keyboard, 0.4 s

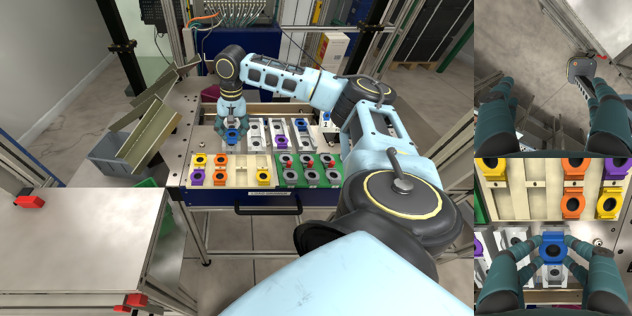R -15 427 490, 0 100 -1, -100 0 0, 27, tips 19 -21 131, 19 22 131, -19 22 131, -19 -22 130. L -529 56 -184, 0 100 0, 74 0 67, 112, tips 19 66 131, 19 -66 131, -19 -66 131, -19 66 131. Base. Head -42 48. Camera 504, 0 75 67, 100 0 0

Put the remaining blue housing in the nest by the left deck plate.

R> a1 f6 w3 x15 thumb 0 -1 1 index 0 2 0 middle 0 2 0 ring 0 -3 1
